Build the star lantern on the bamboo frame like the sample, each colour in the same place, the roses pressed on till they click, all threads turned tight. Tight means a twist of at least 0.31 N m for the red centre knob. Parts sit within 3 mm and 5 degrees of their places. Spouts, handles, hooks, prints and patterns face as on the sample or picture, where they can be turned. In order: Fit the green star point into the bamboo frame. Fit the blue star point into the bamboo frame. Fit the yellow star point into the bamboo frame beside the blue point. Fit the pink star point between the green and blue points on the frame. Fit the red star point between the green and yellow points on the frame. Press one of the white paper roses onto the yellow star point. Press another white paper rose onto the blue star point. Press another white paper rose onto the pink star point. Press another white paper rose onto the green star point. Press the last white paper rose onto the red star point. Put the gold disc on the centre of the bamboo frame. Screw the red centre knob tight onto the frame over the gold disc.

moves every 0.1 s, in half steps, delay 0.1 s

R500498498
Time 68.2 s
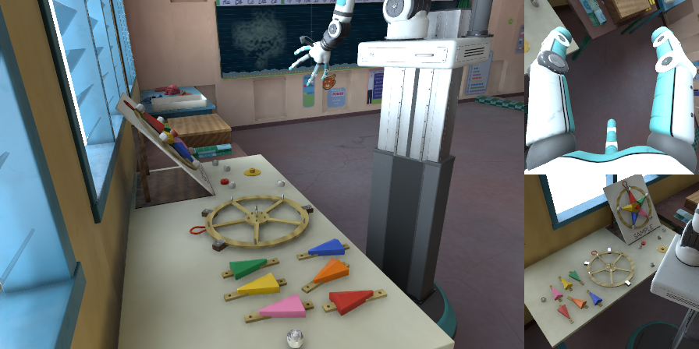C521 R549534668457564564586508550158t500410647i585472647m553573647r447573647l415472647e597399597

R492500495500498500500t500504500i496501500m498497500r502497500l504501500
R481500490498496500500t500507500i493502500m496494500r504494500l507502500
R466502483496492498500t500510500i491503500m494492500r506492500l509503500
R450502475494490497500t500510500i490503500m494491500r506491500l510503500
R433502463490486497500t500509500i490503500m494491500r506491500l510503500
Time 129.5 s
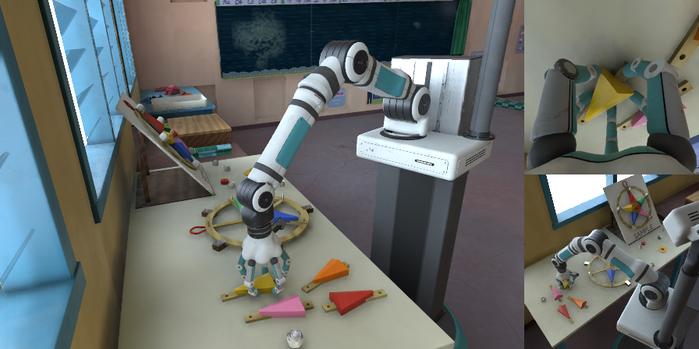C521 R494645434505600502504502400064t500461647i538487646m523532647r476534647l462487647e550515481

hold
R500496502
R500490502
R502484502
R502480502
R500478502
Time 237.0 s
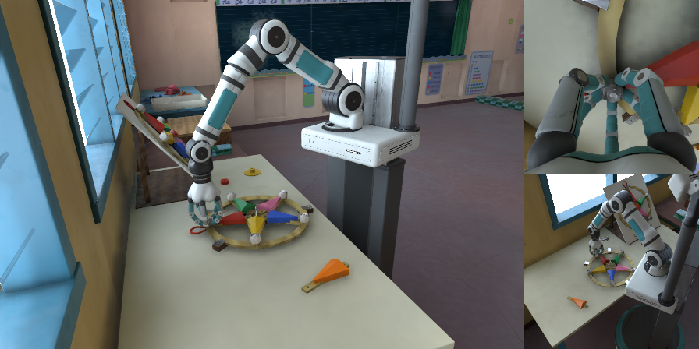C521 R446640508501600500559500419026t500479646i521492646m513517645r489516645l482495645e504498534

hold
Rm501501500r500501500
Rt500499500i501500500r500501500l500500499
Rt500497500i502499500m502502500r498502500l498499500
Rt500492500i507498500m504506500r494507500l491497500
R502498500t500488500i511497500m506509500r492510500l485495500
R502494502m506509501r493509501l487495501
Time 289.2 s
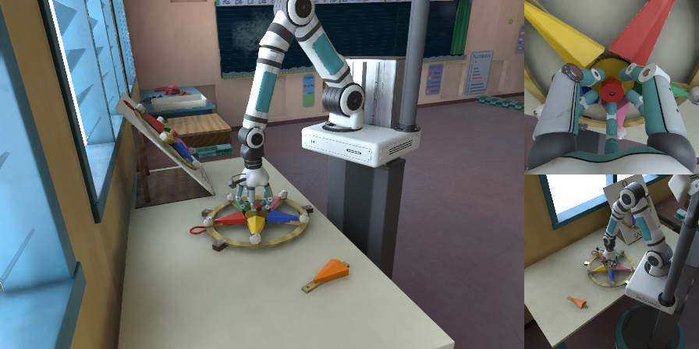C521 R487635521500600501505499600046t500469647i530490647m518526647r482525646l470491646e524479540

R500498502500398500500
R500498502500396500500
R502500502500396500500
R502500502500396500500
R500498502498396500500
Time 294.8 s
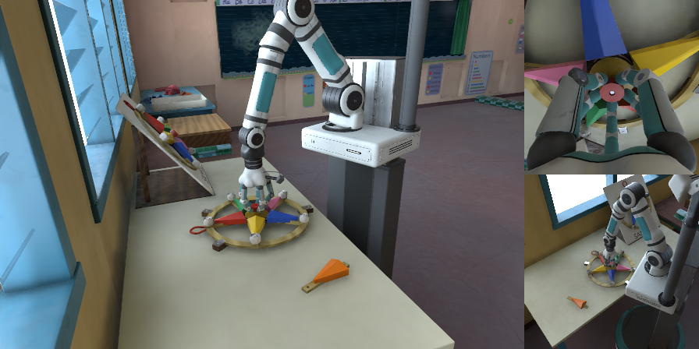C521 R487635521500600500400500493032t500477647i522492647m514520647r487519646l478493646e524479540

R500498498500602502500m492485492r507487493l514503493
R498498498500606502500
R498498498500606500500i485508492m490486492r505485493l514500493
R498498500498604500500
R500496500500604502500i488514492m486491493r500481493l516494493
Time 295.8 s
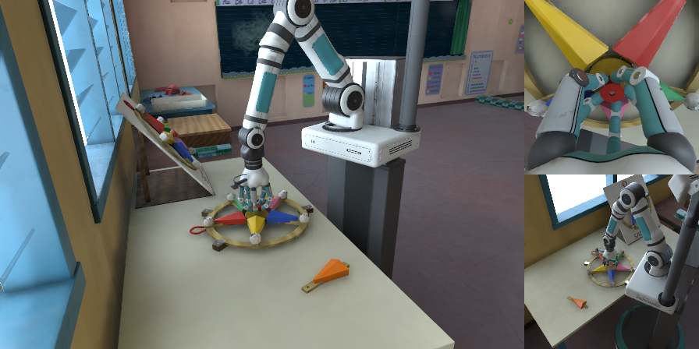C521 R487635521500600501511499599031t500478647i518486646m519514646r493524646l478499645e524479540

Rm479498493r499479492
hold
R500496502500502500500t500509496i491512494m486495494r505488494l513495495
R500496502500494500500t500503499i497504499m495499499r500495499l504498499
R500496502500488500500t500499500i501500500m500501500r499500500l499500500
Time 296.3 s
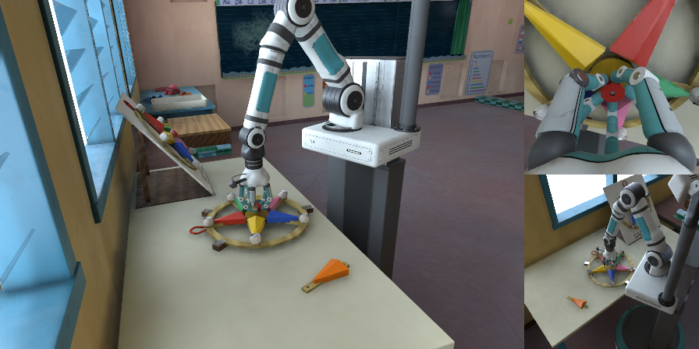C521 R487635521500600500513500599031t500478647i518485646m520514646r488520646l478500645e524479540

R500498502500492500500r499500500
R500498502t500499500i501500500m500501500r500501500l500499500
Ri501500500m500501500l500499500
Rt500497499i503500499m501502499r499502499l498498499
Rt500492499i508501500m502506500r496505499l494494500
Rt500498499i503504500m497502500r498501499l498495500
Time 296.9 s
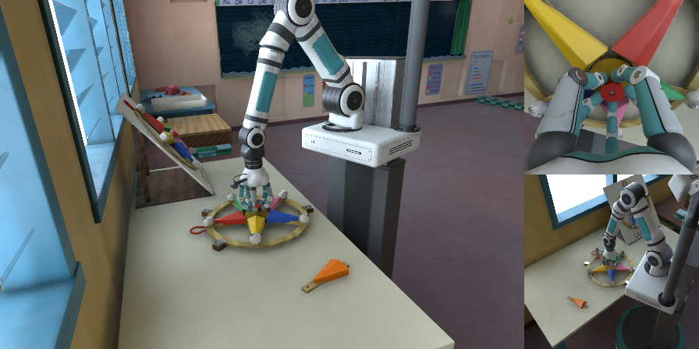C521 R487635521500600500508500600035t500475647i520484646m521516647r486522647l475499646e524479540

R500498502t500498500i505503500m498504500r497502500l497495500
R500494502t500497500i506502500m499506500r496503500l496496500
R502484502t500492501i509501501m502509500r495507501l493495501
R504474502t500489500i511499501m504511500r493509501l490495501
R502460502t500489500i512498500m506511500r493510500l489495500
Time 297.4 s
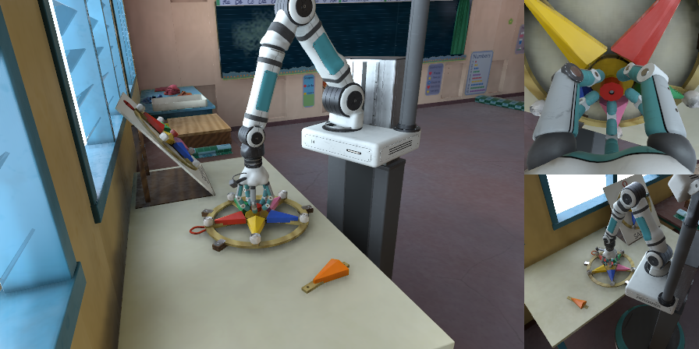C521 R487633521500600500509500600048t500468646i529488646m520524646r481527646l469492646e525478541

R500446502t500489500i512497500m507511500r493510500l488495500
R500430502498500504500t500489500i512497500m507510500r493510500l488495500
R498418500495502508500t500488500i512497500m507510500r493510500l488496500
R494408495493502513500t500488500i512497500m507510500r493510500l489496500
R487406491490502517500t500488500i512496500m507510500r493510500l489496500
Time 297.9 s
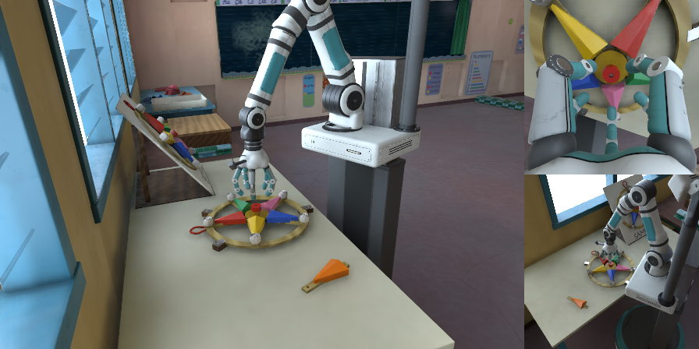C521 R487617520497600498509502600082t500451647i546485647m529539647r471541647l453485646e539470548

R479416486490502515500t500489500i512496500m507510500r492510500l488496500
R474434481493502511500t500489500i512496500m507510500r492510500l488496500
R468460477495502508500t500489500i512496500m507510500r493510500l488496500
R468480475495502506500t500489500i511496500m507510500r493509500l489496500
R478492478495500506500t500488500i511497500m507510500r493509500l489496500
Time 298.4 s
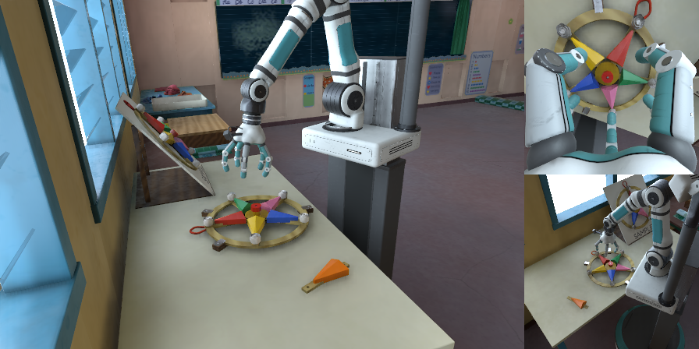C521 R480597515484598491510511599118t500434647i563479647m539553647r460555647l436479647e555465556

R489500485498500504500t500488500i511497500m507510500r493509500l489496500
Rt500487500i511497500m507510500r493510500l489497500
R498500500i511496500m507509500r493510500l489497500
R500498502t500493501i509497500m505507500l492498500
Rt500495500
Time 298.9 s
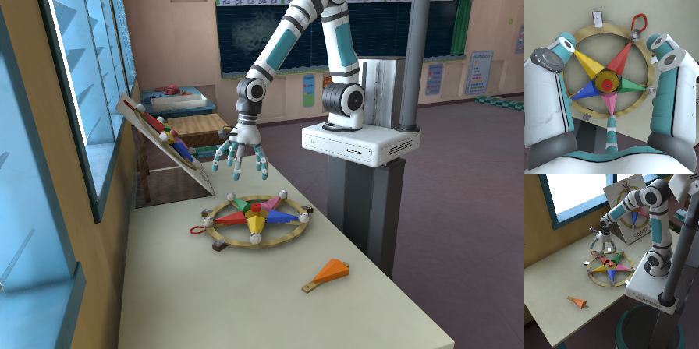C521 R477596512481598489510513599156t500415647i580474647m550569647r449570647l419474647e553465555

Ri502499500
hold
hold
hold
hold
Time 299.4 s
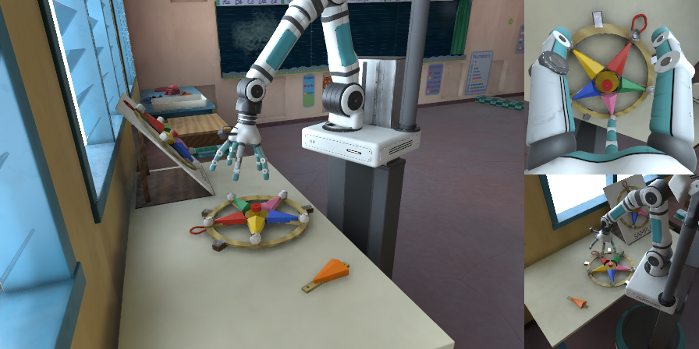C521 R477596512481598489510513599158t500410647i586472647m553573647r447573647l415472647e553465555

hold
hold
hold
hold
hold
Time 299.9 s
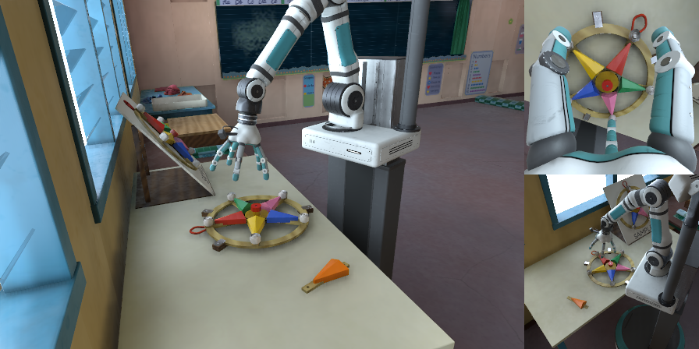C521 R477596512481598489510513599158t500410647i586472647m553573647r447573647l415472647e553465555

done
